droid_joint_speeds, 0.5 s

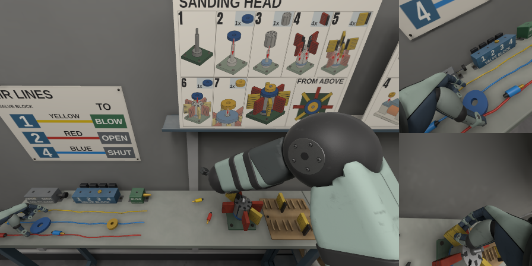R joints 135 -10 27 104 43 -2 57, 546 -115 121, 13 10 -99, 72 -69 2, 12, tips 13 26 104, 19 51 106, 6 50 105, -8 36 47. L joints 94 72 39 45 -1 -53 -60, 473 588 31, 1 -41 -91, -100 1 -1, 50, tips 12 3 105, 13 -82 106, 5 -36 62, -8 -33 55. Torso joints 682. Base. Head 0 35. Camera 143 3 652, 82 0 -57, 0 -100 0

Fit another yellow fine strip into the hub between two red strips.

[0.20, 0.17, -0.07, 0.14, 0.12, -0.21, 0.09, 0.82, 0.000, 0.000, 0.000, 0.000, 0.003, 0.000, 0.000, 0.003, 0.000, 0.000, -0.003, 0.013, 0.00, 0.00, 0.00, 0.00, 0.00, 0.00, 0.00, 0.38, 0.000, 0.000, 0.000, 0.000, 0.000, 0.000, 0.000, 0.000, 0.000, 0.000, 0.000, 0.000, 0.000, 0.000, 0.000, 0.000, 0.00, 0.00]
